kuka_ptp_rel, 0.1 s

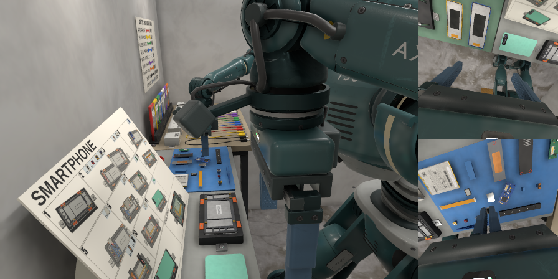R joints 106 68 -114 118 -89 80 -130, 389 -302 884, 0 -1 -100, -1 -100 1, 7. L joints 140 79 -112 129 114 -105 52, 300 315 1050, 0 0 -100, 0 -100 0, 110. Torso joints 343. Base. Camera 368 562 1248, 1 -94 -35, -100 1 -5

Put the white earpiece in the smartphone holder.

R: PTP_REL {A1 -0.05, A2 -3.59, A3 0.08, A4 1.24, A5 0.31, A6 -0.78, A7 4.62}
R: GRIP(4.6)
